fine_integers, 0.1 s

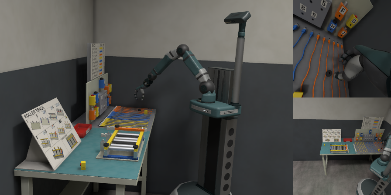R 301 -559 114, 0 0 -100, 37 -93 0, 38, tips 15 20 124, 24 73 126, 6 73 126. Base. Camera 1641 1639 628, -53 -83 -19, -84 53 4
30054,-55884,11420,-30800,-5976,17,3769,1456,2031,12438,2392,7313,12562,621,7287,12569,0,0,0

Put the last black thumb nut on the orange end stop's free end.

29453,-56317,8231,-30838,-6129,275,3791,1467,2010,12439,2390,7318,12559,618,7292,12565,-2,0,1
